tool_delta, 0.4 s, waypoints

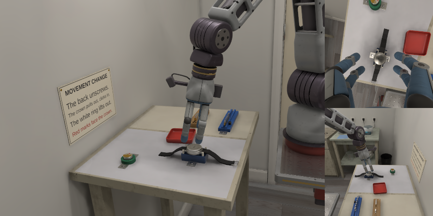R 54 325 722, -22 98 4, 14 -1 99, 79, tips 18 -51 147, 18 44 147, -18 44 147, -18 -44 147. Camera 417, -3 33 94, 100 9 0

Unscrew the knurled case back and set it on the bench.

R497501510494490537477t500514500i500489500m500489500r500511500
